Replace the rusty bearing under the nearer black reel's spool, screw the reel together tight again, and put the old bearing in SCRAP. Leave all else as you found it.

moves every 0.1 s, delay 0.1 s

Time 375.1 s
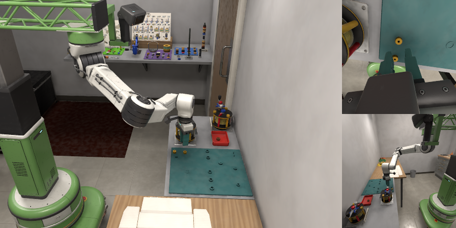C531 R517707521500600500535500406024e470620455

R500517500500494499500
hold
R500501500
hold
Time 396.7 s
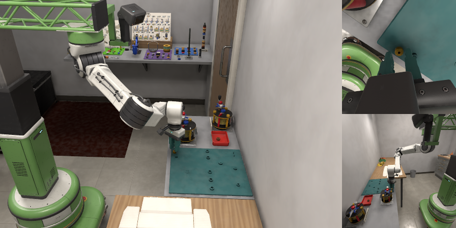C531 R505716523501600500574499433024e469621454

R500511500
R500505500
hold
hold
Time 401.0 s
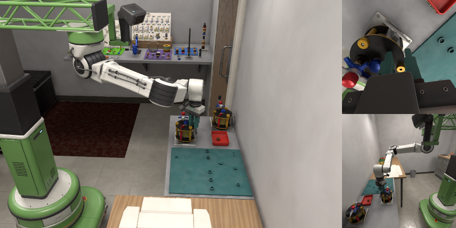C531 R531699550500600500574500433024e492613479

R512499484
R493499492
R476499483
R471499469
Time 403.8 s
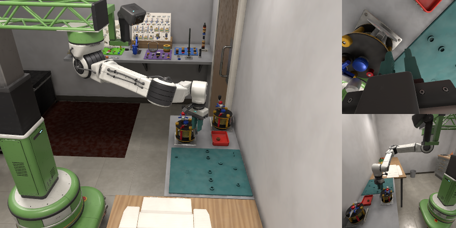C531 R535698544500600500574500433023e490611476

R486500479e488498482
R512500498e502500503
R519500517e513501519
R507500524
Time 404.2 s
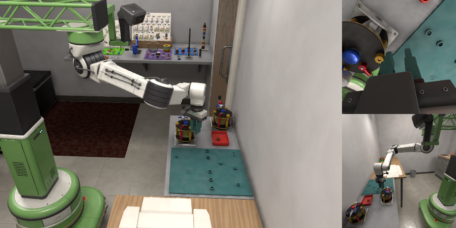C531 R534699540500600500574500433024e488611472

R487499503
R475499477
R484500475
R507499492
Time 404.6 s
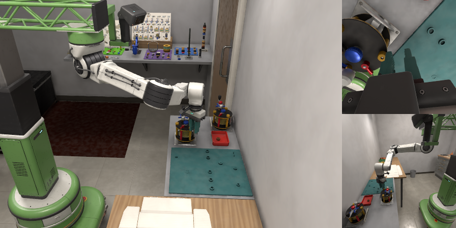C531 R529699538500600500574499433023e487611471

R516500509e510498514
R510500517
R501499515
R494500506
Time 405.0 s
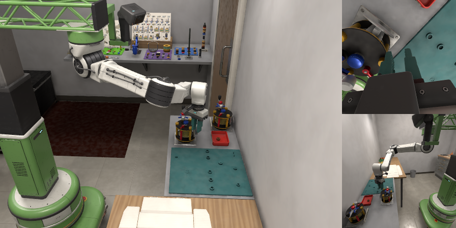C531 R534699542500600500574500433024e489611474

R483499490
R476500479
R491500484
R512499497
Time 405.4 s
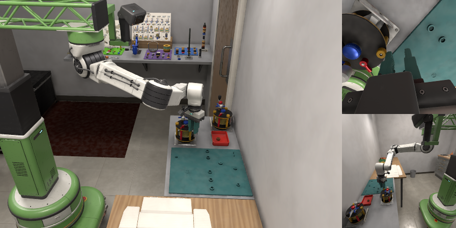C531 R529699537500600500574499433024e486611470

R518499510e511499515
R510499518e512499517
R501500516
R494500507
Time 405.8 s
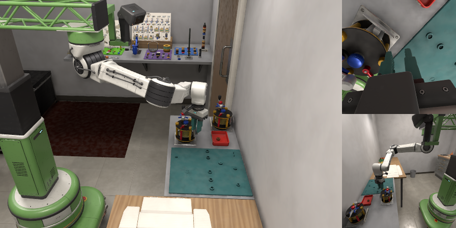C531 R534698542500600500574500433024e489611474

R483500490
R474500478
R480500478
R489500486
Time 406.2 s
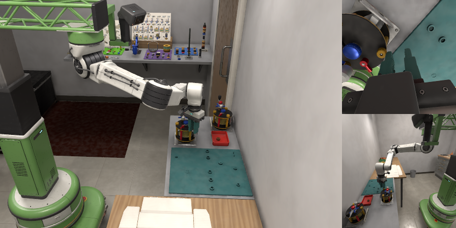C531 R528699537501600500574499433024e486611470

R488499502e498497497
R480500518e504500505
R492501526e510502513
R510502525
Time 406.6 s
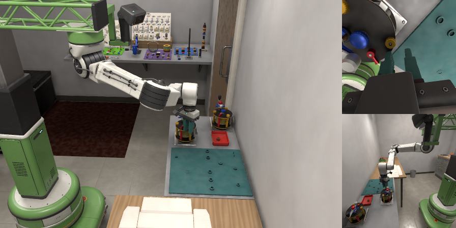C531 R522699540500600500574500433024e485610468

R513501516
R507501507
R502500502
hold
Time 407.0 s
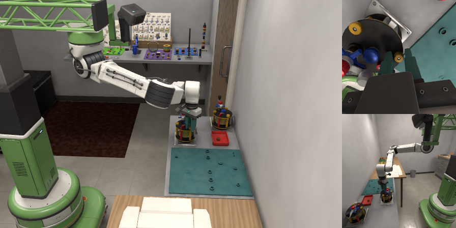C531 R526699546500600500574500433024e489612474

hold
hold
R500499499500500500477
hold
R500500500
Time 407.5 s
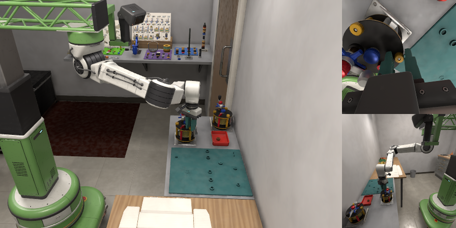C531 R526699546500600500574500433024e489612474

hold
hold
R500500500
R500500500500504500500
R500500500500523500500
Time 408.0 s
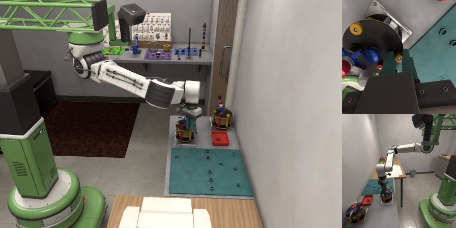C531 R526699546500600500574500433016e489612474

R500500500500544499500e496511497
R500500500500554499500
R500500500500556500500e495515497
R500500500500557500500
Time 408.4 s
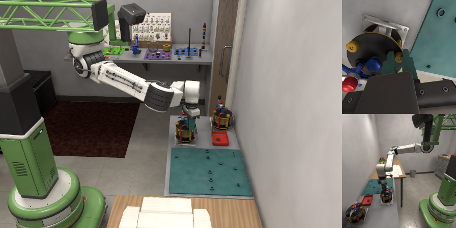C531 R526699546500600500532500405016e488616473

R500500500500554500500e495515498
R500500500500535500500
R500500500500515500500
hold
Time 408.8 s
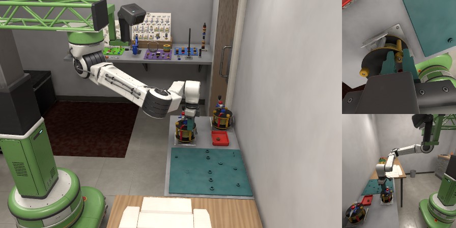C531 R526699546500600500465500406017e486621473

hold
R499500500500500500510
R499500500500500500507
hold
hold
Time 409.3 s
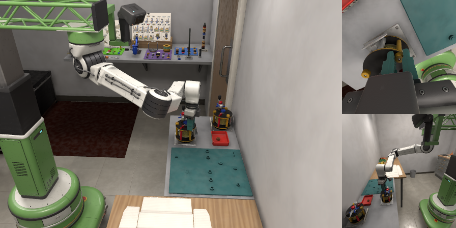C531 R526699546500600500463500407017e486622473

R500498500
R500488500
R500475500
R498460497e500475492
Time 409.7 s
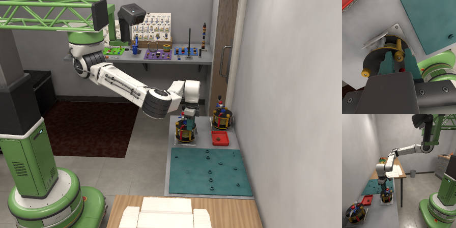C531 R526698546500600500463500407024e486621472

R495450493e498469489
R490447486e491469482
R484451478500500500536e483470475
R479457471e476471470
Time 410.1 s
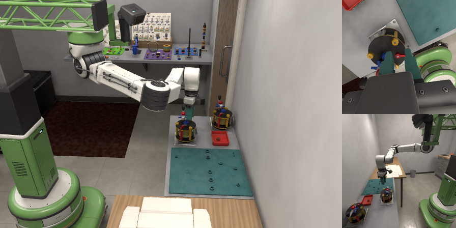C531 R524678543500600500463500407024e484610467

R477464469
R485479479
R494493492
hold
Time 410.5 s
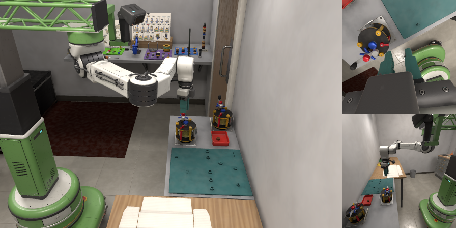C531 R516664532501600500462500407029e475600456

hold
hold
hold
hold
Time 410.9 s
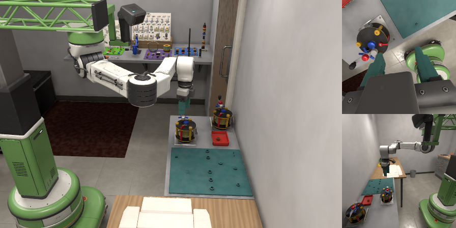C531 R516664532500600500462500407060e475600456

hold
hold
hold
hold
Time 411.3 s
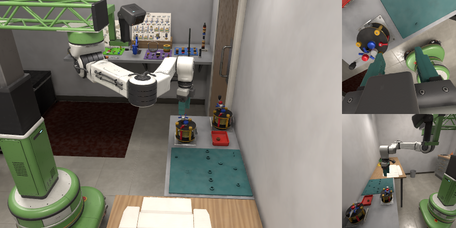C531 R516664532500600500462500407060e475600456

hold
hold
hold
hold
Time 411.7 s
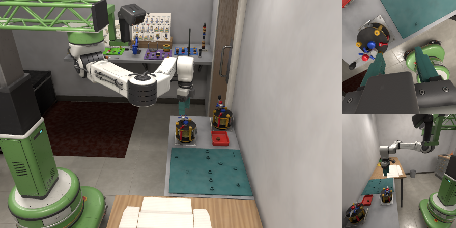C531 R516664532500600500462500407060e475600456

done
